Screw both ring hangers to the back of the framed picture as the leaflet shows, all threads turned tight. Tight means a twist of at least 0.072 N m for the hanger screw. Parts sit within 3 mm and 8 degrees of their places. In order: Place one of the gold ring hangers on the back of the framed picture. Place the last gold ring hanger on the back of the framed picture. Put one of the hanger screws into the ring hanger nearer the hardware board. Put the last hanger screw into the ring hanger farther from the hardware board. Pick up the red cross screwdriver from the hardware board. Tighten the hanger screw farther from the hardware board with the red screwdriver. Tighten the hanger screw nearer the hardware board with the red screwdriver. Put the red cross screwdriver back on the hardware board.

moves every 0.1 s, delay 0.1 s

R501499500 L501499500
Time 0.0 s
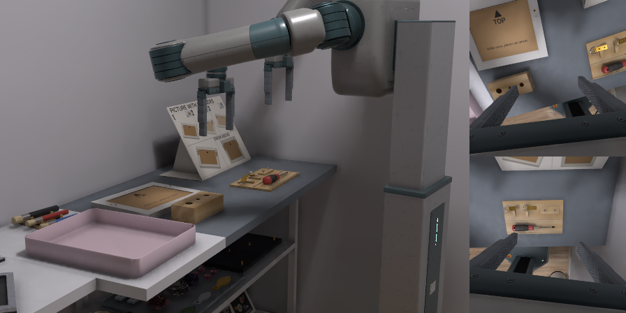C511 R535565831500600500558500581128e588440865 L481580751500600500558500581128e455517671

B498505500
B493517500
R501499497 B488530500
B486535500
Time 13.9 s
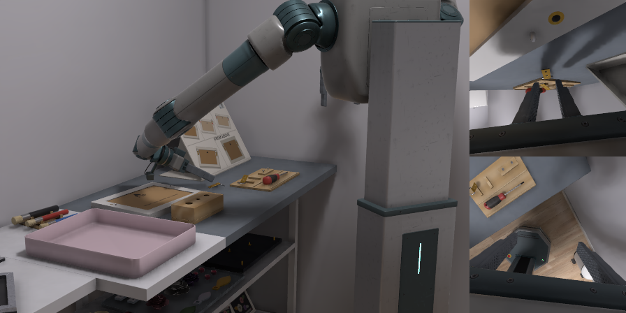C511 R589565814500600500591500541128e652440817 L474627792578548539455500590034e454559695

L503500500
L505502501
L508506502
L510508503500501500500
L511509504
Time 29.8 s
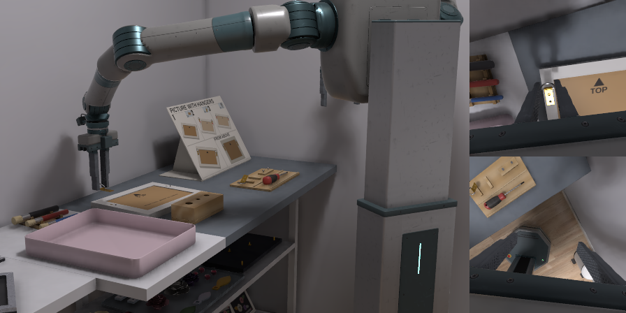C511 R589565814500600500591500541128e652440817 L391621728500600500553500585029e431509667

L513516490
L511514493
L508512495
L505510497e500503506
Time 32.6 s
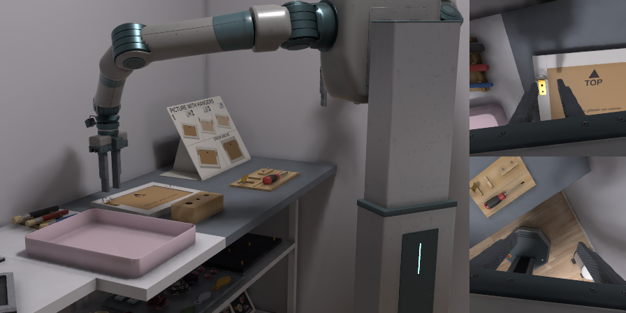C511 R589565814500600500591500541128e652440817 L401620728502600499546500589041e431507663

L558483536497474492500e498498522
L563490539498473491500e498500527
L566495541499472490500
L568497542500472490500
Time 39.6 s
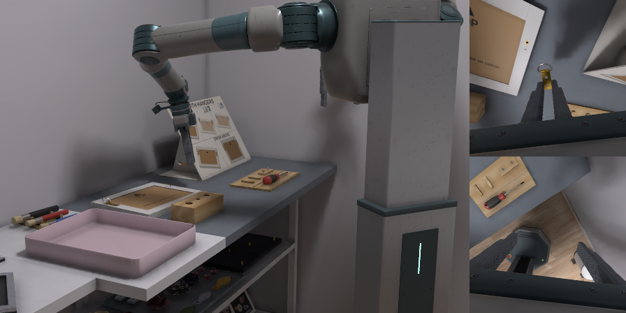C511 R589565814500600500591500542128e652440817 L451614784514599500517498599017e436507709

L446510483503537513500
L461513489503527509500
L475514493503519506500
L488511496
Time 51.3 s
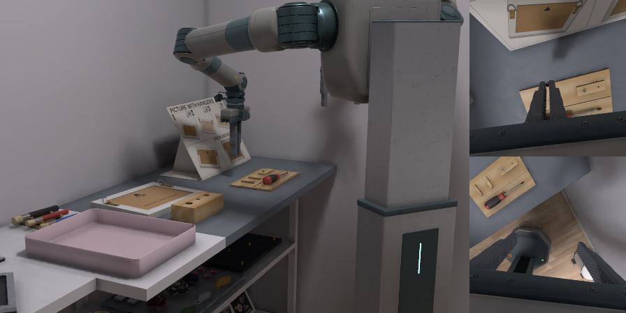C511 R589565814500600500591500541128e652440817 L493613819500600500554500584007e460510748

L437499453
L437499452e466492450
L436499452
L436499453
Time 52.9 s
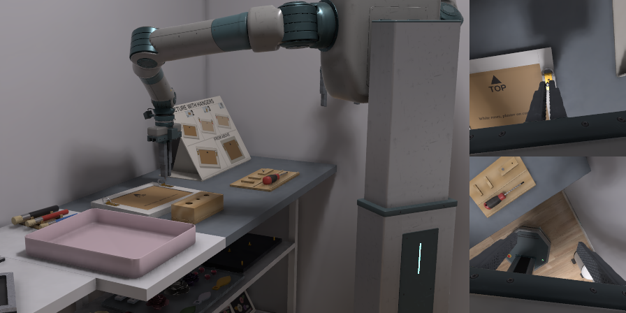C511 R589565814500600500591500541128e652440817 L436623777500600500554500584007e435510705

hold
hold
hold
L503498501
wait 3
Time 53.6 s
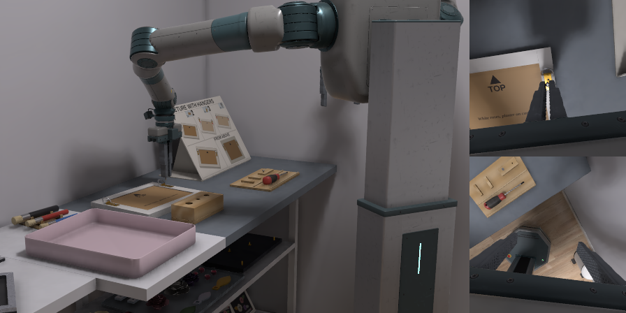C511 R589565814500600500591500542128e652440817 L436623778500600500554500584007e435510705

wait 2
L501501499
L501503500
L502504500
L502505500
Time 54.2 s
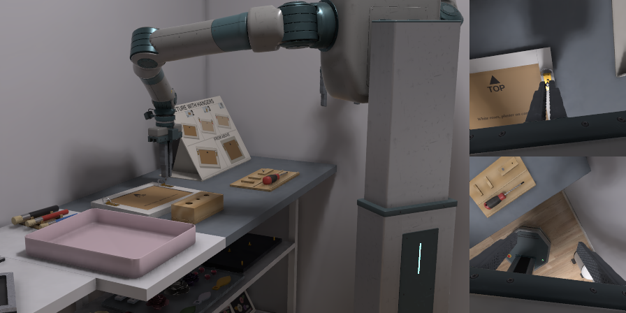C511 R589565814500600500591500541128e652440817 L436623778501600500554500584007e436510705

L502505499
L501505499
L501505499
L501505500
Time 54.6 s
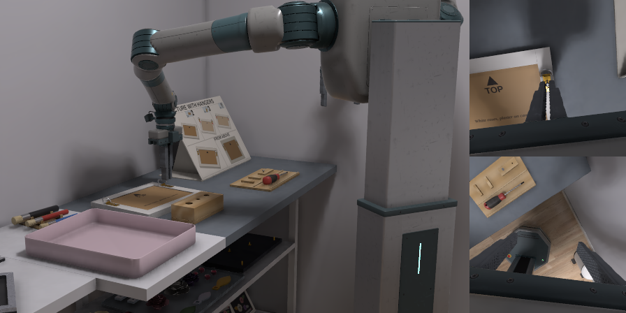C511 R589565814500600500591500541128e652440817 L437626778501600500554500584007e436512706

L501504500
L501503500
L501502500
hold
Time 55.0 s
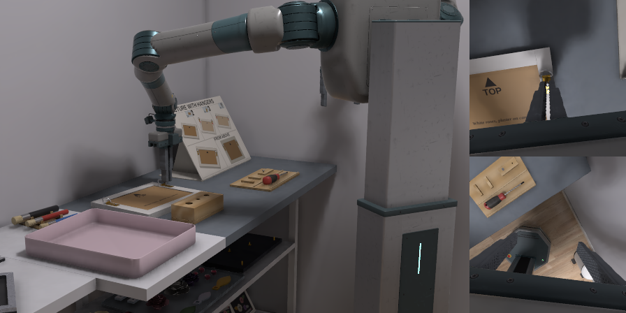C511 R589565814500600500591500541128e652440817 L437627778501600500554500584007e436513707

L502501499
L502501499
L502502499
L501502499
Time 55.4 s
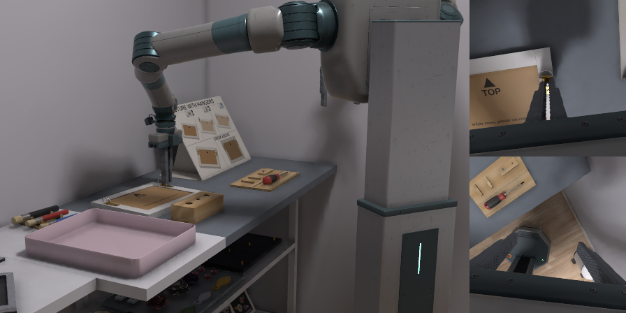C511 R589565814500600500591500541128e652440817 L437628778500600500554500584007e437513707

L501503500
L501503500
L501503500
L501502499
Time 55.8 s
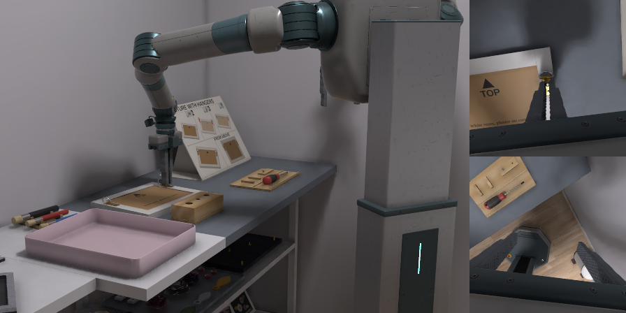C511 R589565814500600500591500542128e652440817 L437630778501600500554500584007e437514707

L501498499
hold
hold
hold
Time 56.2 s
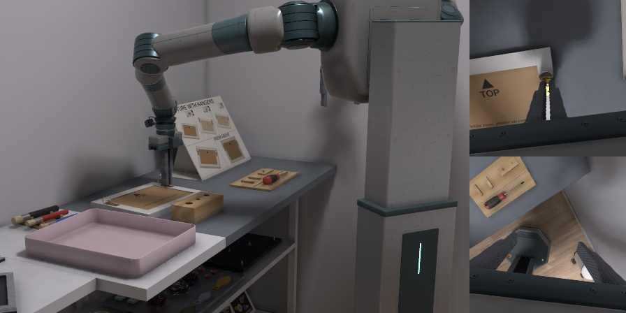C511 R589565814500600500591500541128e652440817 L437630778500600500554500584007e437514707

hold
hold
L501498500500500500511
hold
hold
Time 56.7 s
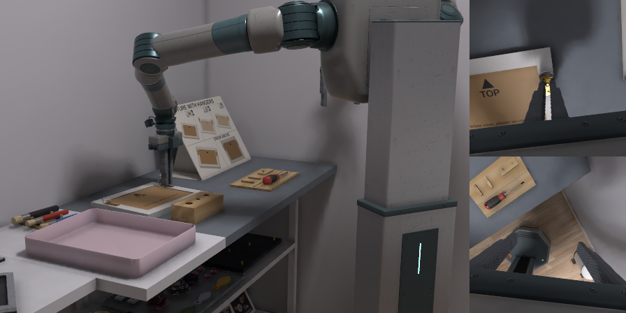C511 R589565814500600500591500541128e652440817 L437630778500600500554500584018e437514707

hold
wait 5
L501496499
L502493499
L502487500
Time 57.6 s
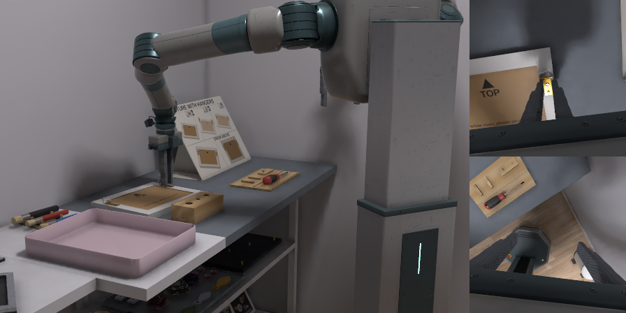C511 R589565814500600500591500541128e652440817 L437629778501600500554500584018e437514707

L505481502
L511474506
L520469511
L533467519
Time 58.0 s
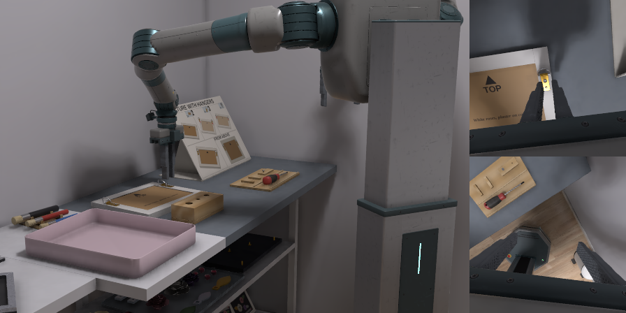C511 R589565814500600500591500541128e652440817 L439622780500600500554500584018e436510707

L544470526500500500504
L554478533
L559486536e518497544
L563493539e523501549
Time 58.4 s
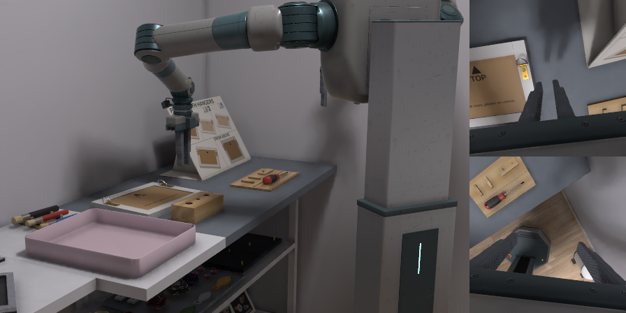C511 R589565814500600500591500541128e652440817 L453614789500600500554500584022e438507712

L565496540e528502554
L567499540
L567499541
L567499541
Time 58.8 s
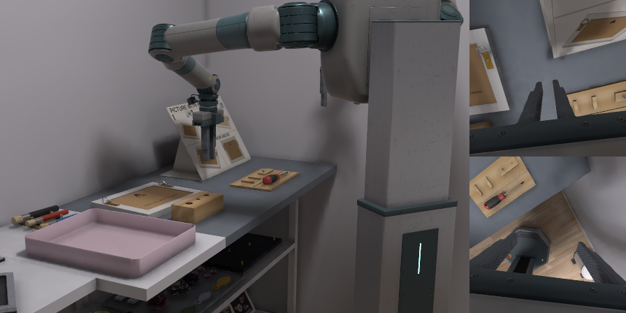C511 R589565814500600500591500542128e652440817 L477613805500600500554500584022e448508734

L568499540
L567499540
L567499540
L564502539
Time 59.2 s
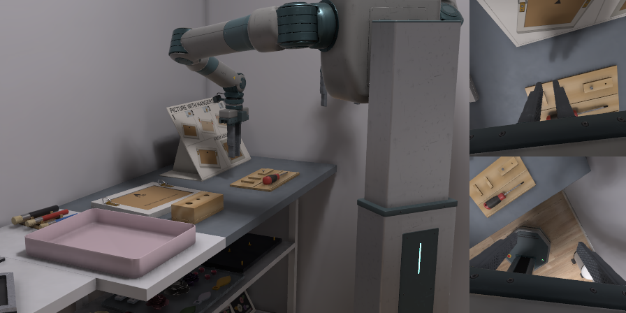C511 R589565814500600500591500542128e652440817 L500613819500600499554500584022e463511750

L561507537
L553514532
L543519526
L530520517
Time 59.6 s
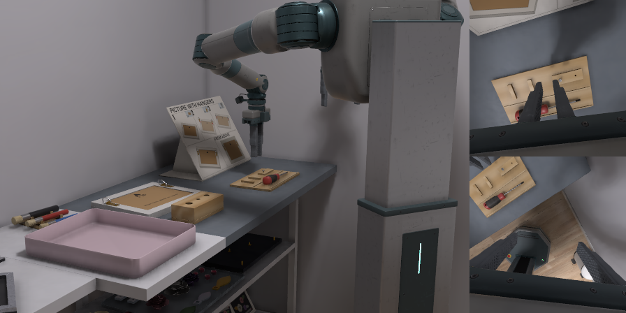C511 R590565814500600500591500542128e652440817 L517617830500600499554501584022e476515761

L518519510
L508513504
L503508501
hold
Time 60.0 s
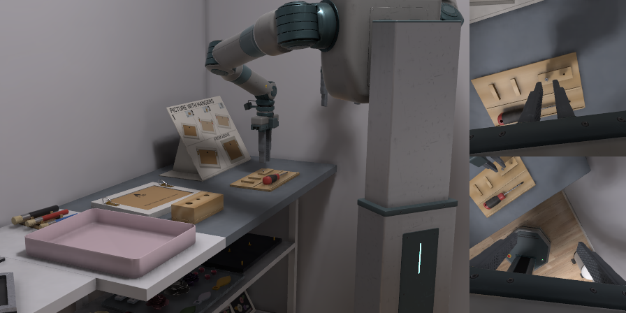C511 R590565814500600500591500542128e652440817 L523623834500600500553500584022e486521765

hold
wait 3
L499499498
L498499498
L498499498
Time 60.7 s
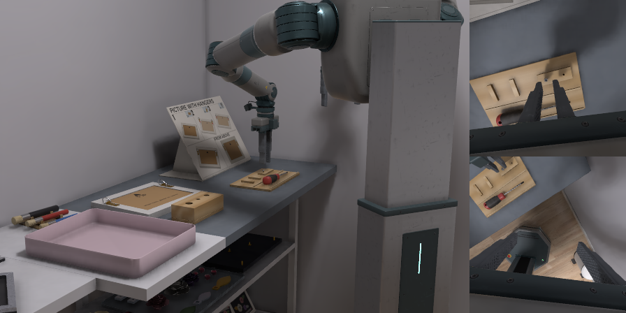C511 R590565814500600500591500541128e652440817 L523623834500600500554500584022e486521765

hold
hold
L500501498
L499504498
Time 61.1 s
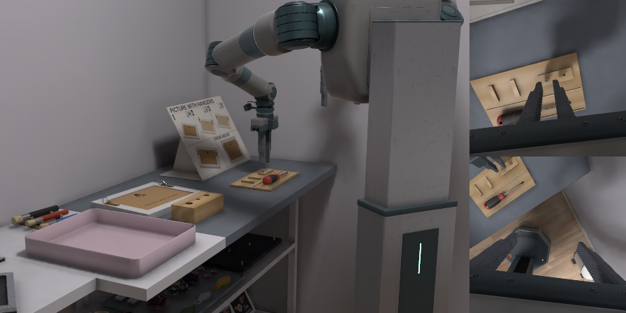C511 R590565814500600500591500541128e652440817 L523623834500600500554500584022e486521765

L499509498
L499513498
L499514498
L499514498
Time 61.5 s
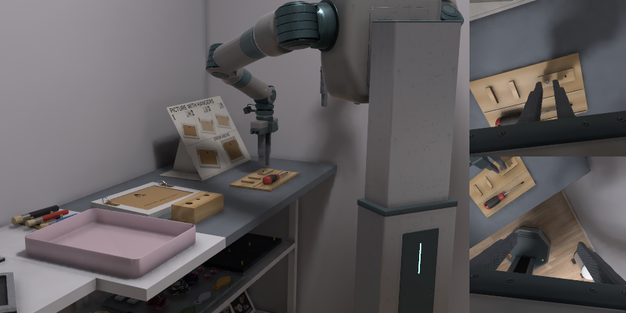C511 R590565814500600500591500541128e652440817 L522627834501600500554500584022e486523765

L500510498
L500507498
hold
hold
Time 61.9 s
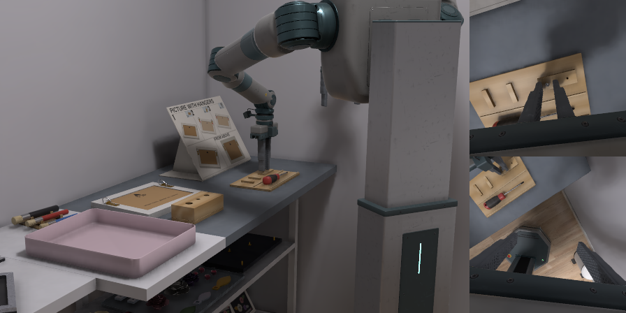C511 R590565814500600500591500541128e652440817 L522631834500600500554500584022e487525765

hold
L500499499500500500478
hold
hold
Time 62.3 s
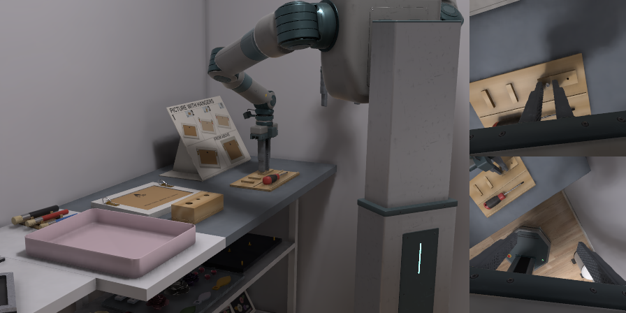C511 R590565814500600500591500542128e652440817 L522631834500600500554500584008e488526765

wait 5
L500497498
L500494498
L499488498
L497482496e494487501
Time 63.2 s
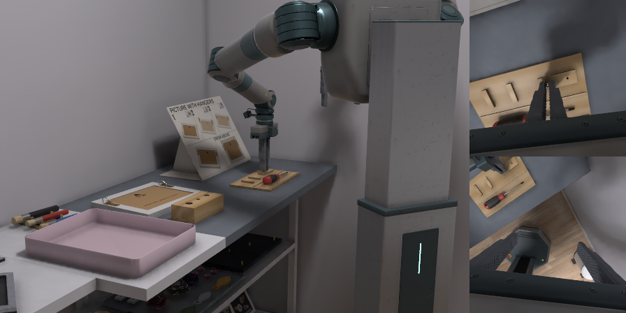C511 R590565814500600500591500542128e652440817 L522629834500600500554500584007e487525765

L491474491
L484467485
L473465474
L463467465
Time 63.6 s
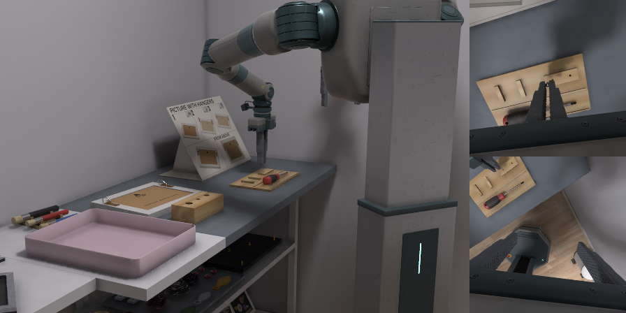C511 R590565814500600500591500541128e652440817 L518620830500600500554500584007e478517762

L454475457
L448484452
L444492448
L443496446
